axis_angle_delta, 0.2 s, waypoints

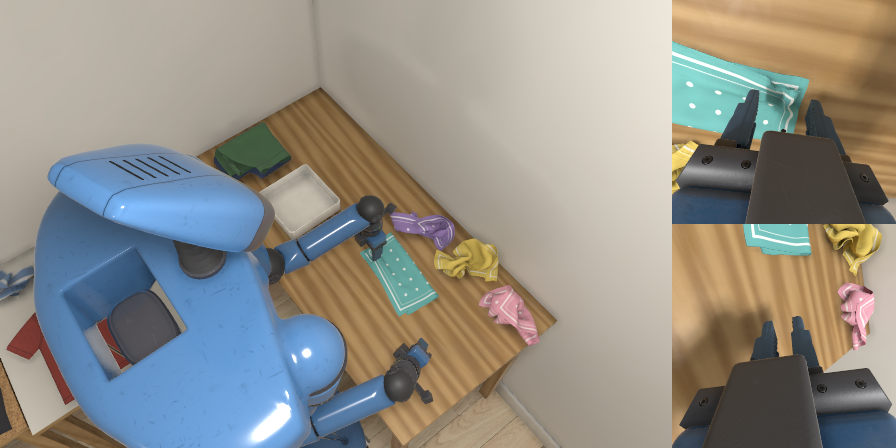R 404 -193 892, 64 33 -70, 76 -11 64, 20. L 502 140 858, 0 0 -100, 5 100 0, 56. Base. Camera -26 -515 2378, 28 44 -85, 80 -60 -5

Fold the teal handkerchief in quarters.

right position: 0.0 0.0 0.0
left position: 0.0 0.0 0.8
base: 0.0 0.0 0.0
